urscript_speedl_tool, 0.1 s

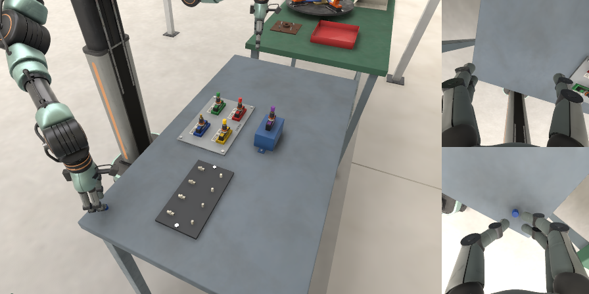R -339 650 450, 0 100 0, 18 0 -98, 19, tips 0 -19 145, 12 18 147, -12 18 147. L 159 518 1195, 0 100 0, -12 0 -99, 126, tips 0 75 145, 12 -74 147, -12 -74 147. Base. Camera 1512, 0 70 71, 100 0 0

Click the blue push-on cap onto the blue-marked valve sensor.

speedl(in_tool([-0.001, 0.002, 0.072, 0.00, 0.00, 0.00]), a=5) # right
rq_move(226) # right
set_thumb([0.000, 0.030, 0.012]) # right
set_index([0.000, -0.048, -0.001]) # right
set_middle([0.000, -0.043, -0.001]) # right
speedl(in_tool([0.000, 0.000, 0.000, 0.00, 0.00, 0.00]), a=5) # left
rq_move(0) # left
set_thumb([0.000, 0.000, 0.000]) # left
set_index([0.000, 0.000, 0.000]) # left
set_middle([0.000, 0.000, 0.000]) # left
set_base([0.000, 0.000, 0.00])
